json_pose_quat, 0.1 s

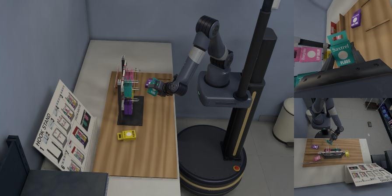R 459 178 151, 57 -62 -54, -77 -18 -61, 55. Base. Camera 498 1584 1277, 0 -76 -65, -100 -3 3
{"arm": {"position": [0.459, 0.178, 0.151], "rotation": [0.004, 0.598, -0.642, 0.480], "gripper": 0.055}, "base": [0.000, 0.000, 0.000]}

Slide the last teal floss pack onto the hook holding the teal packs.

{"arm": {"position": [0.467, 0.195, 0.166], "rotation": [0.005, 0.653, -0.509, 0.561], "gripper": 0.053}}
